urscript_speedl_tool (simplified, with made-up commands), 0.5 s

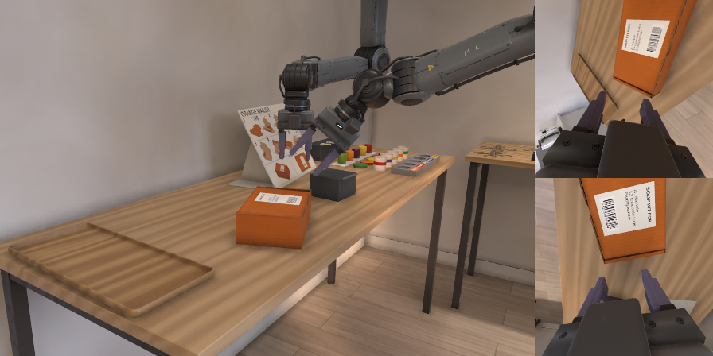R 79 229 1180, 0 100 0, -98 0 18, 60. L 91 197 958, -63 77 12, 75 64 -14, 60. Base. Camera 402, 0 24 97, 100 -2 0

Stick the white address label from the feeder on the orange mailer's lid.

right: speedl(in_tool([-0.062, -0.006, -0.028, 0.00, 0.00, 0.00]), a=5)
right: rq_move(93)
left: speedl(in_tool([0.000, 0.000, 0.000, 0.00, 0.00, 0.00]), a=5)
left: rq_move(93)
set_base([0.000, 0.000, 0.000])
